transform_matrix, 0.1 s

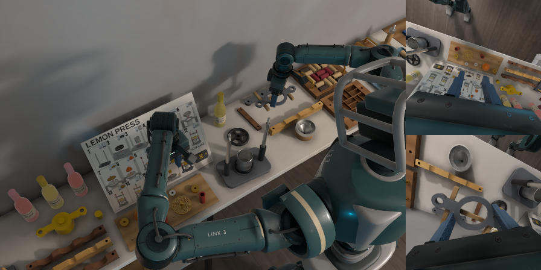R 541 -162 195, 1 0 -100, -59 81 -1, 83. L 401 360 331, 0 0 -100, -8 100 0, 40. Base. Camera -160 587 1321, 50 -30 -81, -53 -85 -1
right matrix: -0.810 -0.586 0.006 0.541 -0.586 0.810 -0.004 -0.162 -0.002 -0.006 -1.000 0.195; gripper: 0.083
left matrix: -0.997 -0.083 0.005 0.401 -0.083 0.997 -0.003 0.360 -0.005 -0.003 -1.000 0.331; gripper: 0.040
base: 0.000 0.000 0.000

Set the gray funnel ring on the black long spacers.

right matrix: -0.809 -0.587 0.002 0.528 -0.587 0.809 -0.002 -0.134 -0.001 -0.003 -1.000 0.238; gripper: 0.072
